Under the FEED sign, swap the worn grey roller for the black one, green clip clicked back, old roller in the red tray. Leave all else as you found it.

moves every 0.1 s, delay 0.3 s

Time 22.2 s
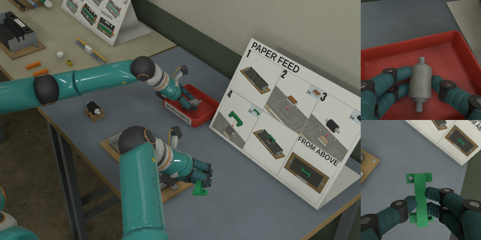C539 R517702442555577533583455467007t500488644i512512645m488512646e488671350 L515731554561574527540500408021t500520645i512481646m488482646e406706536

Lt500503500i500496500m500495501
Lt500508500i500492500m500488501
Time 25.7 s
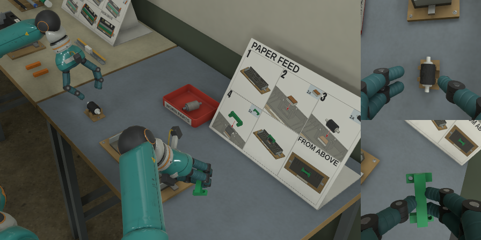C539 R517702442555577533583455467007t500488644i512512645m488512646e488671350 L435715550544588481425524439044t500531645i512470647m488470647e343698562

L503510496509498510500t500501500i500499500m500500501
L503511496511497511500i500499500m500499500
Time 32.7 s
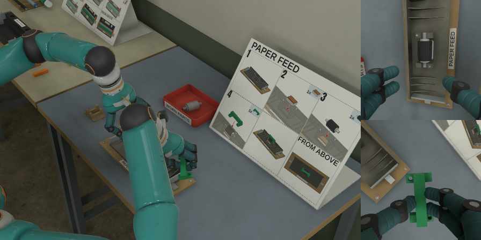C539 R507703458538586534592461495007t500487644i512512645m488512646e494673365 L472707499529595510421529446058t500538645i512463646m488463647e405672541

R479502532493485506500 L466492539500509488500
R479502533492485506500 L466492539501508488500
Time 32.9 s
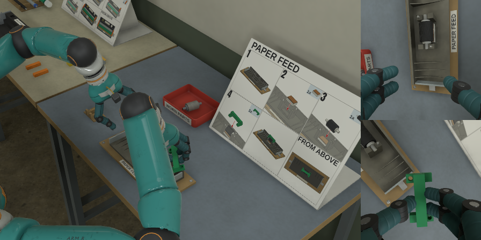C539 R503704463532589533593464504007t500487644i512512645m488512646e496674373 L467706505536593508421535450059t500539645i512463646m488462647e394674550

R480502532492485506500 L469492536501507489500
R480503532493485506500 L473493532500507490500
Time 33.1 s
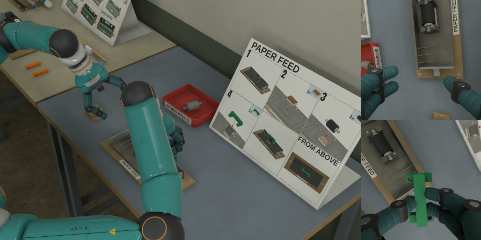C539 R497704472523592531593470520007t500487644i512512645m488512646e497674382 L457703516548588505422545457059t500539645i512462646m488462647e379674557

R481507530493485506500 L480495524500505493500
R483513526493485506500 L486496516500503495500
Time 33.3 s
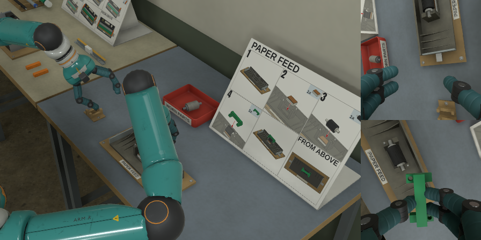C539 R493704479515595527592476532007t500487644i512512645m488512646e497674391 L450701524556583503424553462059t500539645i512462646m488462647e362675562

R487519519494487505500 L493498508500502497500
R492522513495489504500
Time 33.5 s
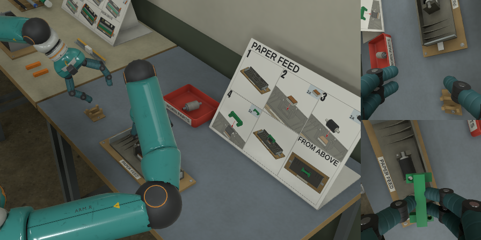C539 R488705485508597523588482543007t500487644i512512645m488512646e496674400 L445700530562579500426558465059t500539645i512462646m488462647e347674562

R495520508496492503500
R497516505497494502500
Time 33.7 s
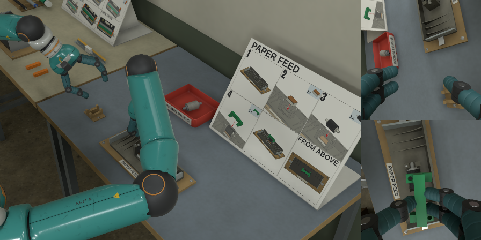C539 R485708490502598518584489554007t500487644i512512645m488512646e494675408 L443699533564577499427560467059t500539645i512462646m488462647e339672561

R498509502499497501500
hold
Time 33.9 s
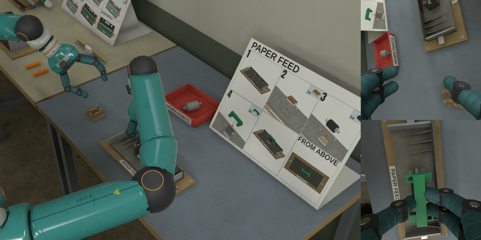C539 R483713493498599514580493560007t500487644i512512645m488512646e493678413 L443699533565576499427561467059t500539645i512462646m488462647e337671561

hold
hold
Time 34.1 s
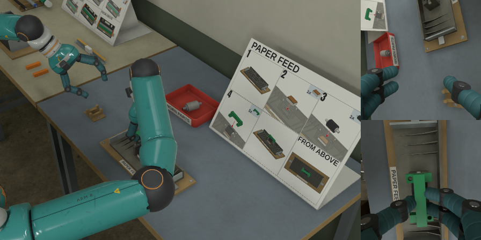C539 R482716494496599512577496563007t500487644i512512645m488512646e492679415 L443699533564576499427561467059t500539645i512462646m488462647e337671561

R501504501499500500500
R501508501498501501500
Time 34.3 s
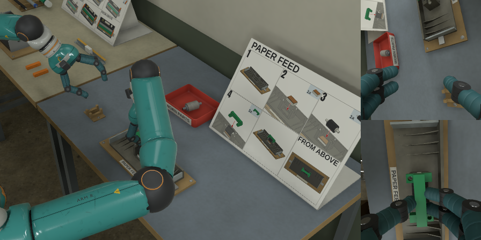C539 R482717493496599512577495563007t500487644i512512645m488512646e492680415 L443699533564576499427561467059t500539645i512462646m488462647e337671561

R501509501
R500507500499500500500
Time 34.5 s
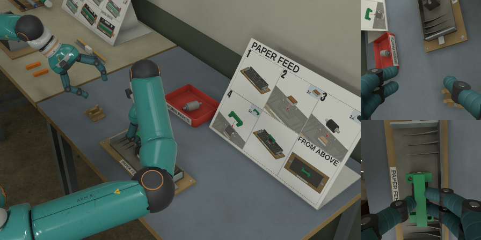C539 R482716493496599512577495563007t500487644i512512645m488512646e492680415 L443699533564576499427561467059t500539645i512462646m488462647e337671561

R499505500
R499505501
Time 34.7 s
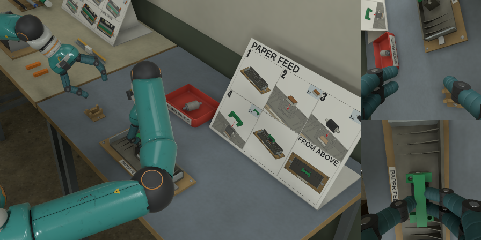C539 R482719494495599511578497563007t500487644i512512645m488512646e492681415 L443699533564577499427561467059t500539645i512462646m488462647e337671561

R499505501
R499505501
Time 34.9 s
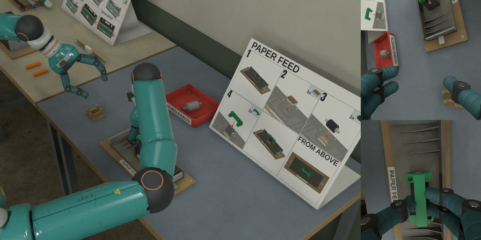C539 R482720494495599510578497563007t500487644i512512645m488512646e492681416 L443699533564577499427561467059t500539645i512462646m488462647e337671561

R500503500e501498497
R501501499
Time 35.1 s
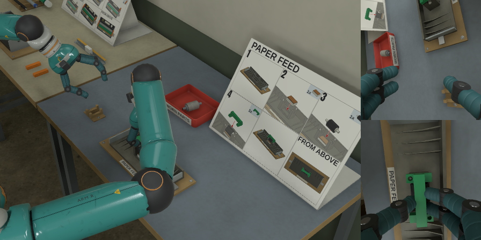C539 R482721494495599510578497563007t500487644i512512645m488512646e492682416 L443699533564576499427561467059t500539645i512462646m488462647e337671561

R502501498
R503502497
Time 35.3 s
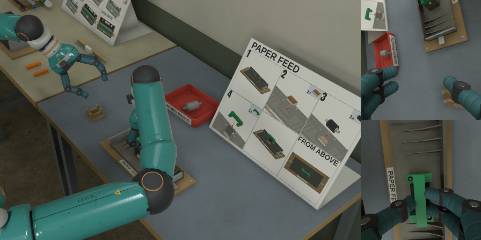C539 R482722494495599510578497563007t500487644i512511645m488512646e492682416 L443699533564577499427561467059t500539645i512462646m488462647e337671561

R502504498
R501506500
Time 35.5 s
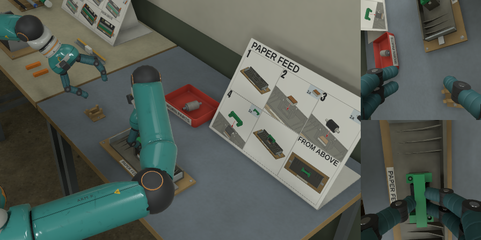C539 R482722494495599510578497563007t500487644i512511645m488511646e492681415 L443699533564576499427561467059t500539645i512462646m488462647e337672561

R500509500
R500512500
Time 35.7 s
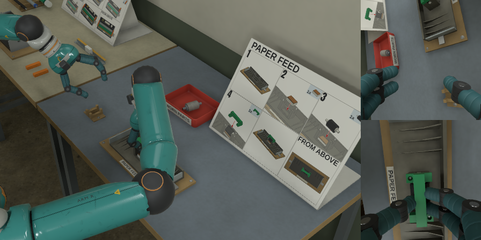C539 R483722494495599510578497563007t500487644i512511645m488511646e492681415 L442699533564576499428561467059t500539645i512462646m488462647e337671561

R501514500
R501515500t500528483i500479490m500478489
hold
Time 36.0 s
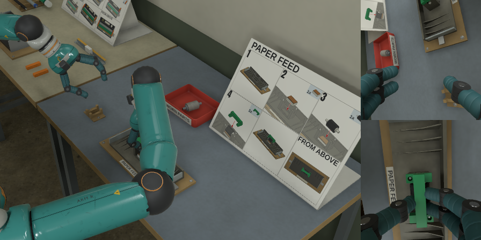C539 R482722494496599511578497563007t500487644i512511644m488511645e492682415 L442699533564576499428561467059t500539645i512462646m488462647e337671561

hold
R501510500
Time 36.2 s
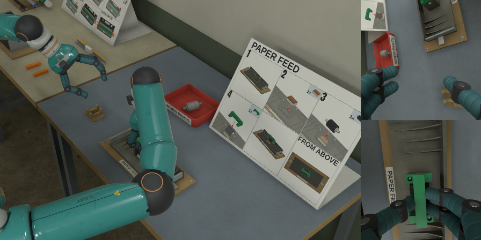C539 R483722494496599511578496563007t500487644i512511644m488511645e492682415 L442699533564576499428561467059t500539645i512462646m488462647e337671561

R501505500
R501500500
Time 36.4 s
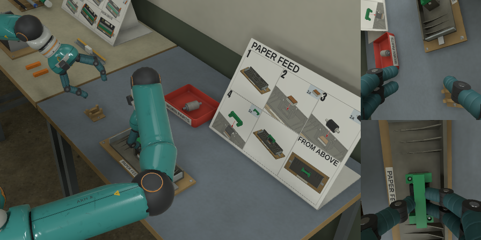C539 R482722494496599511578496563007t500487643i512511644m488511645e492682415 L442699533564576499428561467059t500539645i512462646m488462647e337671561

R501496500
R501496500
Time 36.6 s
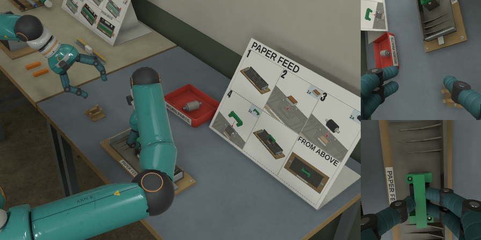C539 R482722494496599511578496563007t500487643i512511644m488512645e492682415 L442699533564576499428561467059t500539645i512462646m488462647e337672561

hold
L500500500
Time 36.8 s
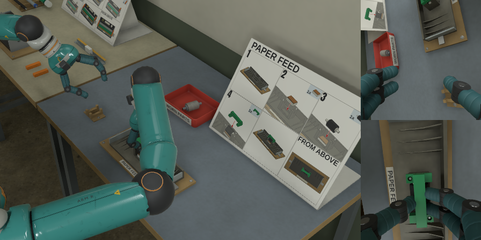C539 R482722494496599510578497563007t500487643i512511644m488512645e492682415 L443699533564576499427561467059t500539645i512462646m488462647e337672561

hold
hold
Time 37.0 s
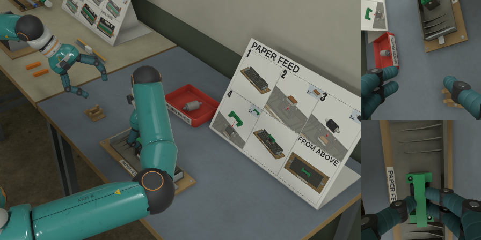C539 R482722494495599510578497563007t500487643i512512645m488512645e492682415 L443699533564576499427561467059t500539645i512462646m488462647e337672561

R501498500
Rt500521489i500483493m500483492
R501499500t500508497i500494498m500494498
Rt500499500i500501500m500501500
Rt500498500i500502500m500502500
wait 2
R500498500t500498499i500503500m500503500
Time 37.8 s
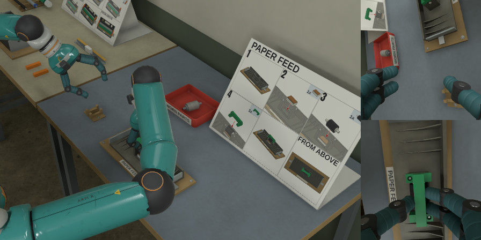C539 R483722494495599510578497563010t500485644i512512645m488512646e492682415 L443699533564576499428561467059t500539645i512462646m488462647e337671561

R500491500502500501500t500486501i500514501m500515501
R500482498505499502500t500477501i500520501m500520501
R502473494509499503500t500483501i500517501m500517501
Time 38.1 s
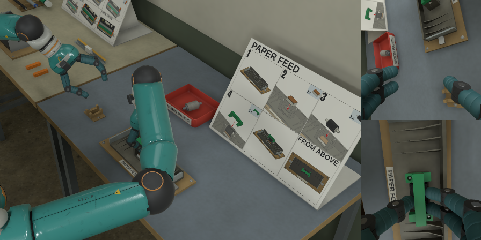C539 R483722494495599510578497563013t500483644i512514645m488514646e492682415 L443699533564577499427561467059t500539645i512462646m488462647e337672561

R504467489512498503500t500492500m500510500
R507467484515498504500i500505500
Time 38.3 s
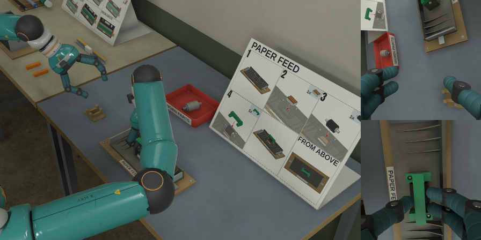C539 R483720494495599511578497563021t500480644i512518645m488518646e492681415 L443699533564577499427561467059t500539645i512462646m488462647e337672561

R509470480517497505500
R510472477517497506500e507502454
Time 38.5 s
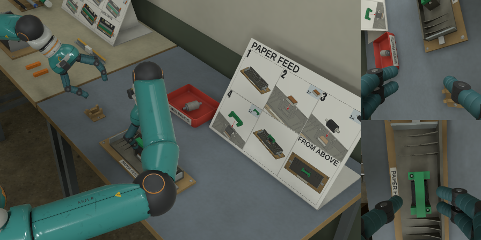C539 R483715493493598517577495563049t500465645i512530646m488531647e493680412 L443699533564576499427561467059t500539645i512462646m488462647e337672561

R509473477517497506500
R508475480516498505500
